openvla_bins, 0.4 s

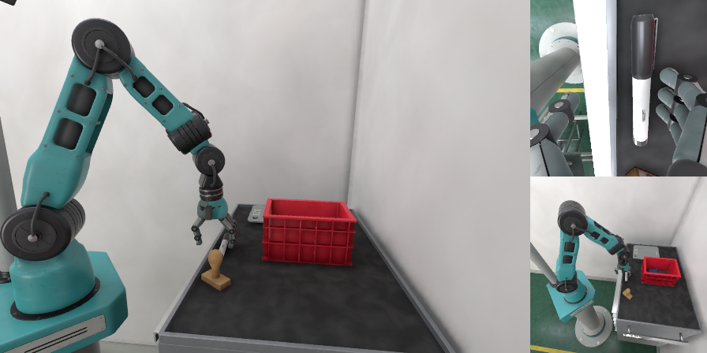R -135 173 730, 3 96 28, 100 -2 -2, 73, tips 0 -45 122, 19 43 123, 0 43 123, -19 43 123. Camera 350, 2 -98 -21

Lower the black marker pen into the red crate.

128 136 130 128 129 131 176 128 128 128 128 128 128 128 128 128 128 128 128
